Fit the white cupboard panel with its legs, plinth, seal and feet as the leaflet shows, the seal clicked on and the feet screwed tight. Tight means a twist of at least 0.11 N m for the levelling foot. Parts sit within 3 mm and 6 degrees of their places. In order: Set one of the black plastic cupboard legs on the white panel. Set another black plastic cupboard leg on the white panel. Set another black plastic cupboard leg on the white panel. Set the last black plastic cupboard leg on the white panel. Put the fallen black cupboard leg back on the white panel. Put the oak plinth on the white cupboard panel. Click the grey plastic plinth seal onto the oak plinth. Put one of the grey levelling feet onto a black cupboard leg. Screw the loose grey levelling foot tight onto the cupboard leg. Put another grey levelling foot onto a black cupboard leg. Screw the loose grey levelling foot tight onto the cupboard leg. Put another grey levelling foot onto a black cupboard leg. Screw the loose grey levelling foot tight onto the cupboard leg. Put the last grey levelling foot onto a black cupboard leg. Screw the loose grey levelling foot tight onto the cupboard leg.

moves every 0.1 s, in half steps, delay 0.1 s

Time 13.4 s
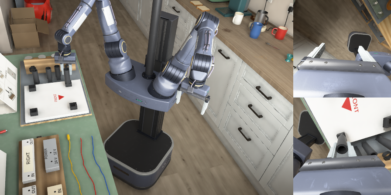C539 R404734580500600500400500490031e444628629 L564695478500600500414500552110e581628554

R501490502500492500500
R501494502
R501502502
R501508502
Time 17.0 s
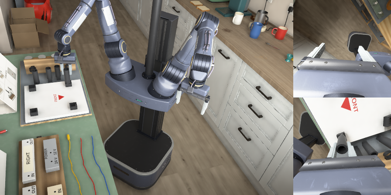C539 R404734581500600500400500493031e443628629 L564695478500600500414500552110e581628554

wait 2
R498502501
hold
R499502498
R502502499
R504502501
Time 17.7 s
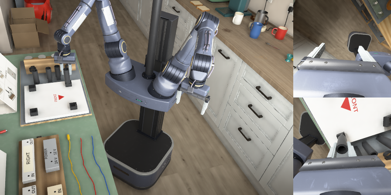C539 R404734580500600501400500493031e443628629 L564695478500600500414500552110e581628554

R505502503
R506502504500500500500
R504502505
R500502506
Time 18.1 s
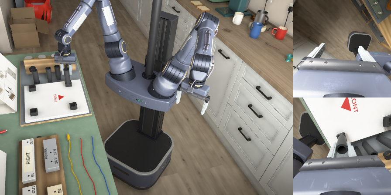C539 R404734580500600500400500493031e444628629 L564695478500600500414500552110e581628554

hold
R497502503
hold
R497502499
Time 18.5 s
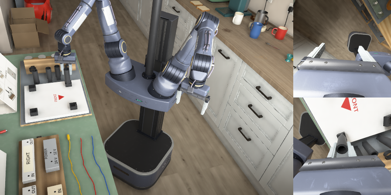C539 R404734581500600500400500493031e444628630 L564695478500600500414500552110e581628554

R500502500
hold
R503502501
hold
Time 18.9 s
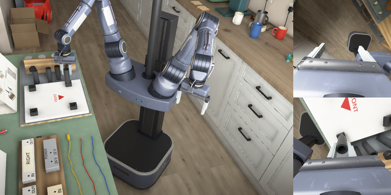C539 R404734580500600500400500493031e443628629 L564695478500600500414500552110e581628554

R503504501
hold
hold
R501496502500490500500
R501490502500480500500
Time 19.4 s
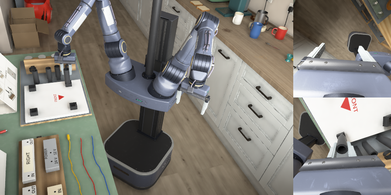C539 R404734580500600500400500493031e443628629 L564695478500600500414500552110e581628554

R501492502500484500500
R501500502
R501508502
R501508502
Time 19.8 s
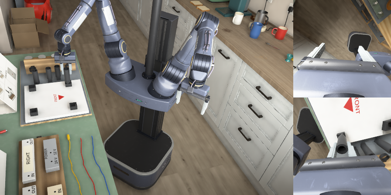C539 R404733580500600501401500484031e444628630 L564695478500600500414500552110e581628554

hold
hold
R500502500
R498502501
R500502500
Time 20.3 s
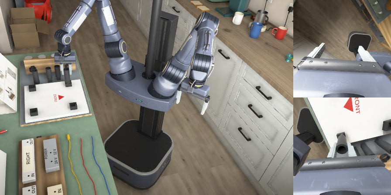C539 R404734580500600501401500484031e443628629 L564695478500600500414500552110e581628554

hold
R502502499
R504502499
R504502501
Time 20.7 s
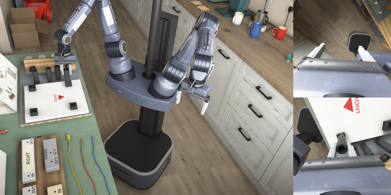C539 R404734580500600501401500484031e443628629 L564695478500600500414500552110e581628554

R503502503
R502502506
hold
R500502506
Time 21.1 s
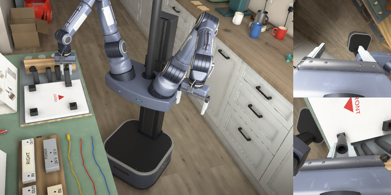C539 R404734580500600500401500484031e444628629 L564695478500600500414500552110e581628554

R497502505
R497502503
R498502501
R500502500
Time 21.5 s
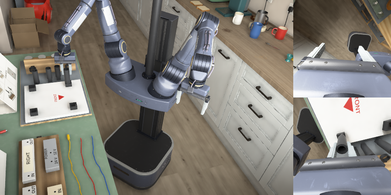C539 R404734581500600500401500484031e443628629 L564695478500600500414500552110e581628554

R503502501
hold
hold
hold
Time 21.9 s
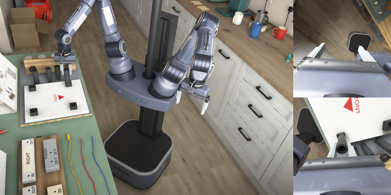C539 R404734581500600500401500484031e443628629 L564695478500600500414500552110e581628554

R503496501500514500500
R503490501499528498500
R501492502500522500500
R501500502500510500500
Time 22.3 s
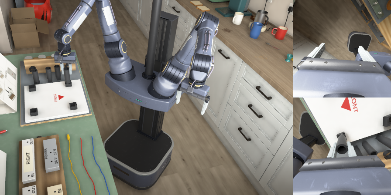C539 R404733580500600500400500496031e444628630 L564695478500600500414500552110e581628554

R501506502
R501508502
hold
hold
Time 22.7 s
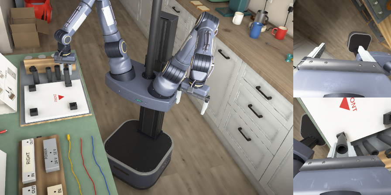C539 R404734580500600501400500497031e443628629 L564695478500600500414500552110e581628554

R498502501
R498500501
hold
R502500499
hold
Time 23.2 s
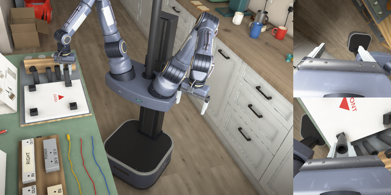C539 R404734580500600501400500497031e443628629 L564695478500600500414500552110e581628554

R504500501
R505500503
R504500505
hold
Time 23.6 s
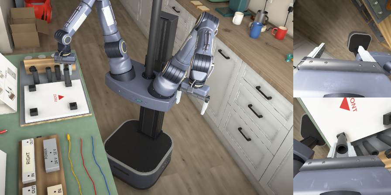C539 R404734580500600501400500497031e443628629 L564695478500600500414500552110e581628554

R498500507
R497500505
R497500503
R497500499
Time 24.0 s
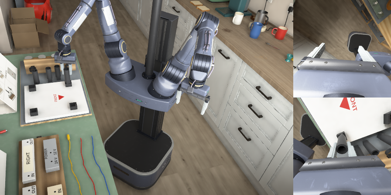C539 R404734581500600500400500497031e444628630 L564695478500600500414500552110e581628554

hold
hold
R503500501
R503502501
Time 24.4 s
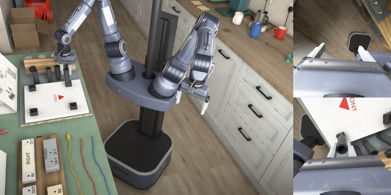C539 R404734581500600501400500497031e443628629 L564695478500600500414500552110e581628554

hold
hold
R503496501500480500500
R503490501500464500500
R501492502500472500500
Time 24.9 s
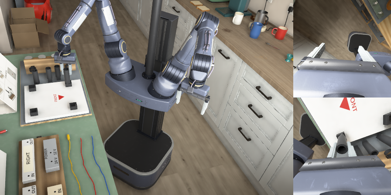C539 R404733580500600501400500492031e444628629 L564695478500600500414500552110e581628554

R499500503
R500508500500498500500
R501508502
R501504502
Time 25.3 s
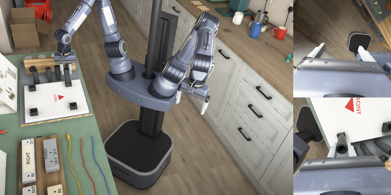C539 R404733580500600501402500480031e443628629 L564695478500600500414500552110e581628554

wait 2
R499502503
hold
R498500501
R500500500
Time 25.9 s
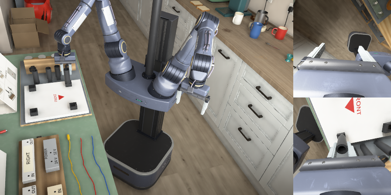C539 R404734580500600501402500479031e443628629 L564695478500600500414500552110e581628554

hold
R505500503
hold
R504500505
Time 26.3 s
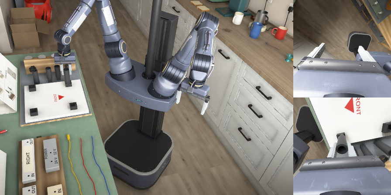C539 R404734580500600501402500480031e443628629 L564695478500600500414500552110e581628554

hold
R500500506
R497500505
R497500503
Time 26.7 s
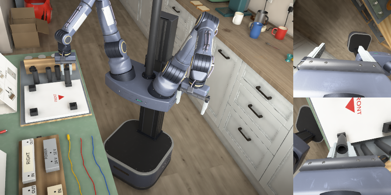C539 R405734581500600501402500480031e443628630 L564695478500600500414500552110e581628554

R496500499
hold
R500500500
R503500501
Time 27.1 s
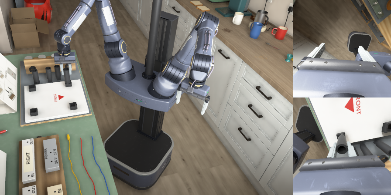C539 R404734580500600501402500480031e443628629 L564695478500600500414500552110e581628554

R504502501
hold
hold
hold
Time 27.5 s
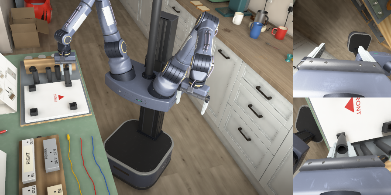C539 R404734580500600501402500480031e443628629 L564695478500600500414500552110e581628554

R501520502
R501536502499500498519e495500466
R501538502
R501534502
R501530504
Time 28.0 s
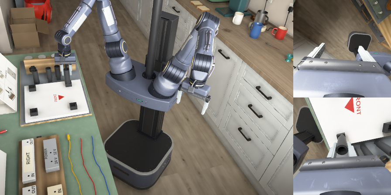C539 R404735580500600499402500480032e443628627 L565695479500600500414500552110e581628554

hold
hold
hold
hold
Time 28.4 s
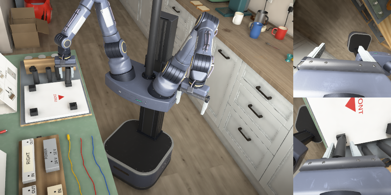C539 R404739581501600501402501480050e442628624 L564695478500600500414500552110e581629554

hold
R501466502500512500500
R499434503500524500500
R491418511498530501500
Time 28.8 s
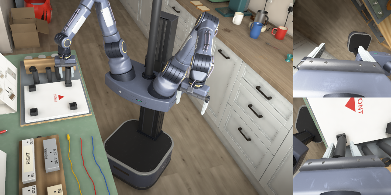C539 R404737580501600501401501483050e443628626 L564695478500600500414500552110e581629554

R480422522498534501500
R461456541500536500500
R446494554502536499500
R439524563502536499500
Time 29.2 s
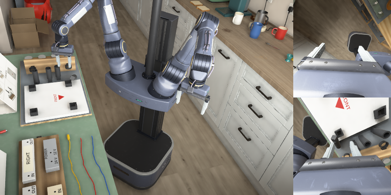C539 R400722585500600499400500506050e446629638 L564695479500600500414500552110e581628554

R440536560501534502500
R451536550501530502500
R463530540501524502500
R477518525
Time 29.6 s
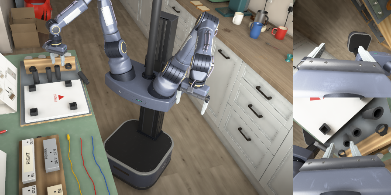C539 R388728596500600500405500530050e444628632 L564695478500600500414500552110e581628554

R491506511498504501500
hold
R503498501
hold
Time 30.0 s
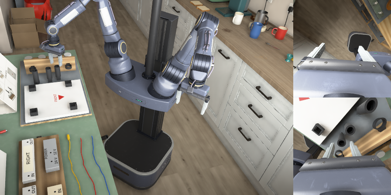C539 R385731599500600499407500536050e443628629 L564695478500600500414500552110e581628554

hold
hold
R504500501
hold
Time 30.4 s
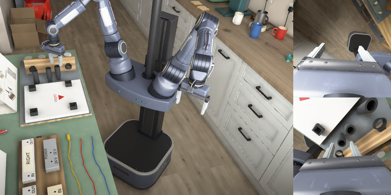C539 R385731599500600500407500536050e443628630 L564695478500600500414500552110e581628554

hold
hold
hold
hold
